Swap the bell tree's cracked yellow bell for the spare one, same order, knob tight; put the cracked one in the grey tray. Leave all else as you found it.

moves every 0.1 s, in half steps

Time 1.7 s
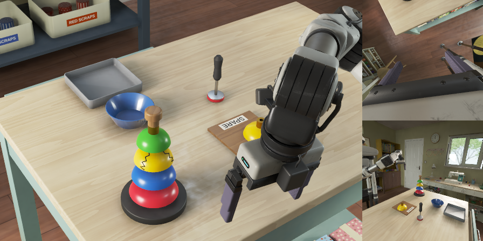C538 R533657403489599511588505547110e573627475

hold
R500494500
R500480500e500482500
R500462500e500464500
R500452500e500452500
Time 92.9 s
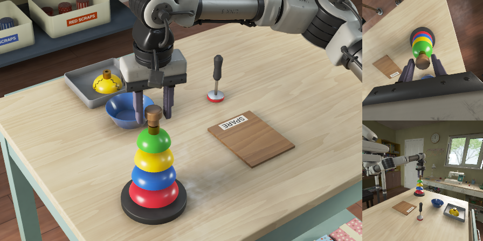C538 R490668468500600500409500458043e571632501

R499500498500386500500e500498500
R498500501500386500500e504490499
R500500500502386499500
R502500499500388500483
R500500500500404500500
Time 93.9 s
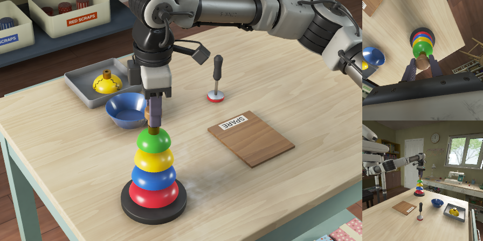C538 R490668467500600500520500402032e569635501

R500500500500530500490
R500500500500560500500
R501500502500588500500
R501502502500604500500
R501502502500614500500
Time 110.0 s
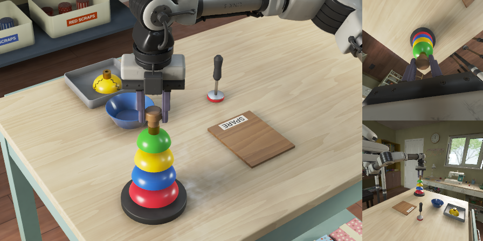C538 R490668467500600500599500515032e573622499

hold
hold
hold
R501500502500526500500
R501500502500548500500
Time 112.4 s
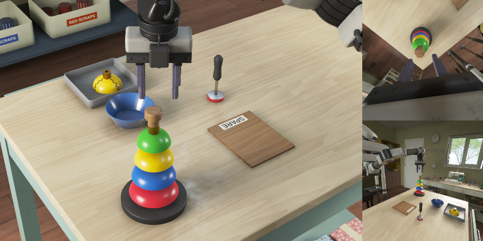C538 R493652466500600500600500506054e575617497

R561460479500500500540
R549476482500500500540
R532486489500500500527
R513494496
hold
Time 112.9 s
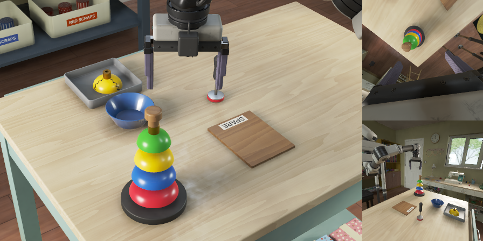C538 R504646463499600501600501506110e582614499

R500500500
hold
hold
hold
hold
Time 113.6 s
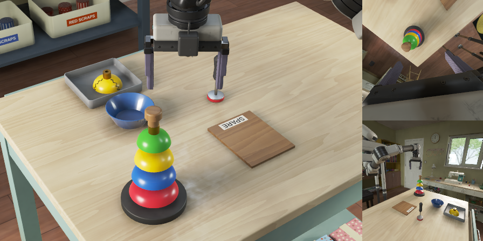C538 R504646463499600500600501506110e582614499

done
